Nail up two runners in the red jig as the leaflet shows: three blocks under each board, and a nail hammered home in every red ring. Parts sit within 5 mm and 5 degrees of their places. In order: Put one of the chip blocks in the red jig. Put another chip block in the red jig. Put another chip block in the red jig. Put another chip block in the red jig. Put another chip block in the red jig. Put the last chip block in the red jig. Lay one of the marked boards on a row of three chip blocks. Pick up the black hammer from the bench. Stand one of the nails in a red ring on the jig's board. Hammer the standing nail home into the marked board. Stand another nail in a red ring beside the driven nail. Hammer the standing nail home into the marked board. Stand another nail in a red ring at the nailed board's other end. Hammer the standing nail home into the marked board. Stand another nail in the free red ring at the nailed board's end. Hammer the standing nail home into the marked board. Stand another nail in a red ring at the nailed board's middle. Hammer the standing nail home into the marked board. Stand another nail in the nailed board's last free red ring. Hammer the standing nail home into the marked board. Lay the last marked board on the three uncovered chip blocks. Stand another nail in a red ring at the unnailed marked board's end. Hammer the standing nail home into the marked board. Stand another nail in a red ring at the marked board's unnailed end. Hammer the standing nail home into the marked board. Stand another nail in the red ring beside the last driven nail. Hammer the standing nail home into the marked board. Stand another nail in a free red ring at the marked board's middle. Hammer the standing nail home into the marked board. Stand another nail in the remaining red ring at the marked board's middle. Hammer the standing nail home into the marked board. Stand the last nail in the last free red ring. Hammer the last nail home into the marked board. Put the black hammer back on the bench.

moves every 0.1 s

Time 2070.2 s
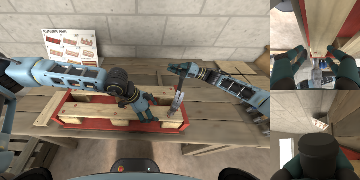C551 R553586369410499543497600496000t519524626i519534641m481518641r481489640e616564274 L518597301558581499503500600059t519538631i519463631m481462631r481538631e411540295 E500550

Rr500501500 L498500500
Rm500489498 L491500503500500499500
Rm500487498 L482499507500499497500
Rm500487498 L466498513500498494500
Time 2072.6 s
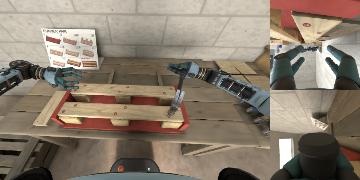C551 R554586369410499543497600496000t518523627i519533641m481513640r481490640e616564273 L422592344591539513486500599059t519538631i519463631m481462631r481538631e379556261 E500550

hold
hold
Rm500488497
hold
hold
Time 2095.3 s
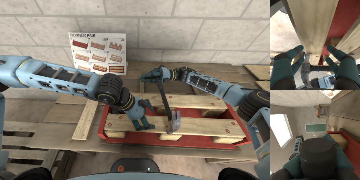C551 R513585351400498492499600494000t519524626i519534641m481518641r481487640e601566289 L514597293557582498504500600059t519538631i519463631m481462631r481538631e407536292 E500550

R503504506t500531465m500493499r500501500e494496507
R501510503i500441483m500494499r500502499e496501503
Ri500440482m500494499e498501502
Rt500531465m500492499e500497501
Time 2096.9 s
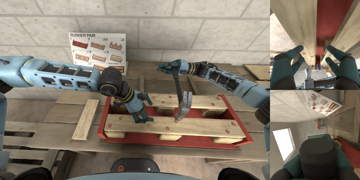C551 R539583365402501518498599488000t519524627i519533641m481511640r481490639e609563283 L513597300557582498504500600059t519538631i519463631m481462631r481538631e407538292 E500550

R557488525492517499500e509492493
R554488524492517500500e507492496
R537490516494512500500e504494498
R518494507e501498501
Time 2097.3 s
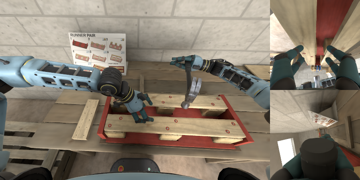C551 R558579374407501536495599485000t519524627i519533641m481510640r481490639e612561280 L513597300557582498504500600059t519538631i519463631m481462631r481538631e407538292 E500550

Re500498501
Re500498501
R498498499495501500500e499499503
R498498499495501501500e499498503
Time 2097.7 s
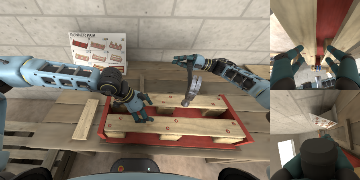C551 R559579375407501537496599485000t519523627i519533641m481510640r481490639e612561279 L513597300557582498504500600059t519538631i519463631m481462631r481538631e407538292 E500550

R498498498m500490497
R498498498495500501500
R499497498
Rm500491497
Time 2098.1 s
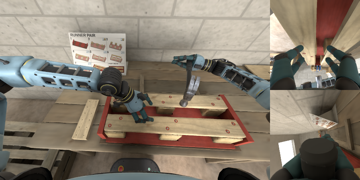C551 R559579375407501538494599485000t519524627i519533641m481508639r481490639e612561279 L513597300557582498504500600059t519538631i519463631m481462631r481538631e407538292 E500550

Rm500490497 B501500500
B508500500
R498499499494500501500t500532464 B520499500
R498500501 B533498500
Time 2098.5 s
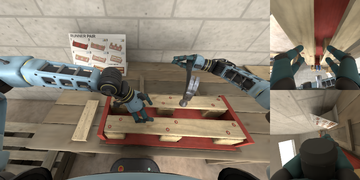C551 R559578376407500538494599485000t519524627i519533641m481506638r481490639e612561281 L513597301557582498504499600059t519538631i519463631m481462631r481538631e407538294 E500550

Rm500492498 B541498500
B542498500
B537499500
Rm500492499 B527499500
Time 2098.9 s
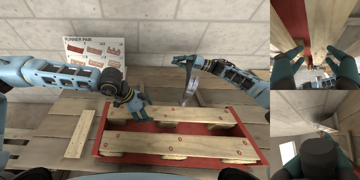C552 R559580375407501538494598483000t519523627i519533641m481507638r481490639e612561278 L513597300557582497504501600059t519538631i519463631m481462631r481538631e407538290 E500550

R499494493 B513499500
Rm500493499
Rm500493499
Rm500493499
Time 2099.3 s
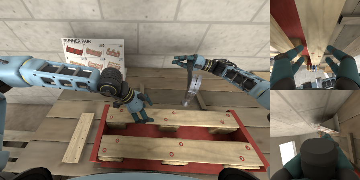C551 R559579375407500538494599484000t519523627i519533641m481513640r481490639e612561279 L513597300557582498504500600059t519538631i519463631m481462631r481538631e406538292 E500550

Rt500532463
R498500502495500500500
hold
R499497497
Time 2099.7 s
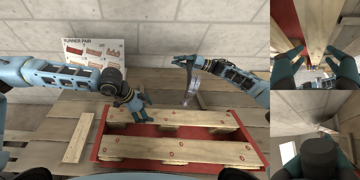C551 R559579375407500538494599484000t519524627i519533641m481515641r481490639e612561279 L513597300557582498504500600059t519538631i519463631m481462631r481538631e407538292 E500550

Rm500490498
hold
Rm500489498
Rm500488497
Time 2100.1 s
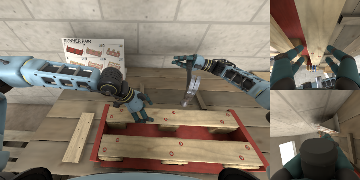C551 R559579375407500538494599484000t519524627i519533641m481514640r481490639e612561279 L513597300557582498504500600059t519538631i519463631m481462631r481538631e407538292 E500550

hold
R498502498496500500500m500487497
R498507499498500499500m500488497
R497517499500500498500
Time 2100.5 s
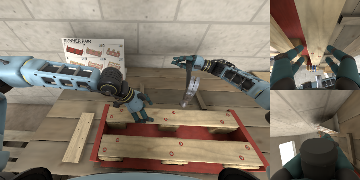C551 R559580375407500538494599485000t519524627i519533641m481510639r481490639e612562279 L513597300557582498504500600059t519538631i519463631m481462631r481538631e407538292 E500550

R497524500502501497500
R496521499
R497511499
hold
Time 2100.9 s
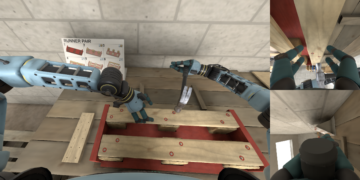C551 R558587375408500538497600492000t519524627i519533641m481509639r481490639e610565280 L513597300557582498504500600059t519538631i519463631m481462631r481538631e407538292 E500550

hold
hold
R498480498495500503500
R498455498493499506500
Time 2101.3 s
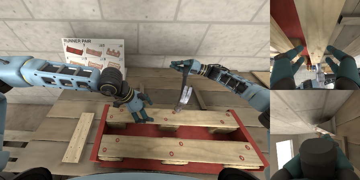C551 R558585375408499539495600492000t519524627i519533641m481509639r481490639e611565280 L513597300557582498504500600059t519538631i519463631m481462631r481538631e407538292 E500550

R505407502477498513500m500491498
R510384504465497516500e505455502
R503452500482499507500e502481502
R490556493513501492500e495522502
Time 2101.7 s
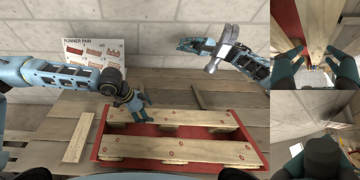C551 R560559377407496537485595472000t519524626i519533641m481505638r481489639e613554280 L513597301557582498504500600059t519538631i519463631m481462631r481538631e407538293 E500550

R479641490539504481500e484559505
R479651489545505479500m500494498r500499501e473568508
R491558494516503492500m500495499r500501500e491526504
R506443500479499507500m500496499e512473498
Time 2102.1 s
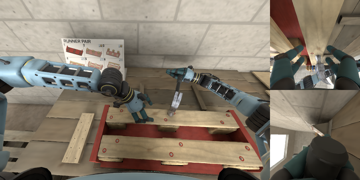C551 R555596374408496539500600509000t519524626i519533641m481502638r481488640e607573280 L513597300557582498504500600059t519538631i519463631m481462631r481538631e406538291 E500550

R518358505455496518500m500506501e522437496
R520348505451496520500m500508502e513436502
R507439500477498509500i500472497e504475500
R491554494512502493500i500469496e496521503
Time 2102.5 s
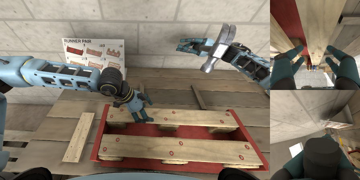C551 R560560377407497537485595471000t519526625i519537641m481514640r481490639e613555280 L513597301557582498504500600059t519538631i519463631m481462631r481538631e407538293 E500550

R479641490540504481500t500531464i500465496m500497499e484559506
R479650489545505479500i500458495e474568508
R491557493517503491500t500528467i500454494m500499500e491526504
R505442500480499507500i500451493m500496499e512474497
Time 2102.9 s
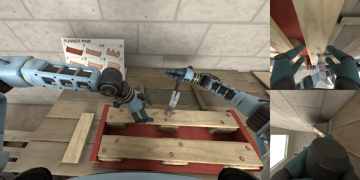C551 R555597374408496539500600508000t519527624i519539641m481513640r481490639e607573280 L513597300557582498504500600059t519538631i519463631m481462631r481538631e407538291 E500550

R518357506456496518500i500448491m500497499r500501500e521438497
R520349506452496520500t500528467i500446490m500496499r500500501e513437500
R507439500478499509500i500445488m500488498e505473502
R491554493513502493500i500442486m500488498e496521502
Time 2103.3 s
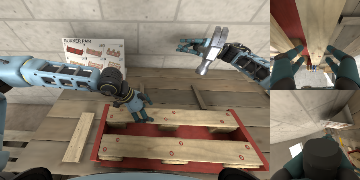C551 R560560376407497537485595471000t519526625i519537641m481512640r481489640e614554280 L513597301557582498504500600059t519538631i519463631m481462631r481538631e407538293 E500550

R480640490540504481500i500440484m500490498e484559506
R479650489545504479500m500498500r500499500e473569509
R491557494517502492500i500439483m500501501r500501500e490526503
R504442501480500507500i500444485e513473496
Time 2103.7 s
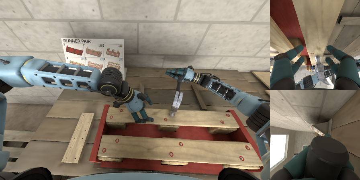C551 R555597373408496538499600508000t519525626i519535641m481510640r481489640e607573280 L513597300557582498504500600059t519538631i519463631m481462631r481538631e406538291 E500550

R517358505456497518500i500441484m500501500r500503499e523437494
R520348505453496520500i500440482m500501500r500501500e513437501
R508439500478498509500i500465495m500493499r500499500e504474500
R491553494513501492500i500462494m500493499e495521503
